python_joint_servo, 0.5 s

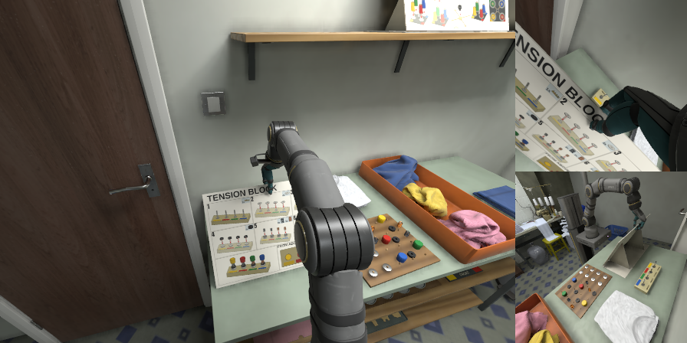R joints 6 22 -3 72 4 68 -9, 538 -46 1048, -31 1 -95, 95 -1 -31, 0, tips 12 31 105, 20 42 106, 5 43 104. Torso joints 491. Base. Camera 25 135 1482, 80 -22 -56, -27 -96 0
arm.servo_j([0.106, 0.376, -0.044, 1.251, 0.070, 1.188, -0.151])
arm.gripper.move(0.000)
arm.move_thumb(0.012, 0.031, 0.105)
arm.move_index(0.020, 0.042, 0.106)
arm.move_middle(0.005, 0.043, 0.104)
torso.move(0.491)
base.move(0.000, 0.000, 0.000)

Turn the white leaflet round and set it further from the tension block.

arm.servo_j([0.106, 0.308, -0.044, 1.338, 0.072, 1.135, -0.155])
arm.move_thumb(0.015, 0.054, 0.094)
arm.move_index(0.017, 0.032, 0.101)
arm.move_middle(0.004, 0.035, 0.100)
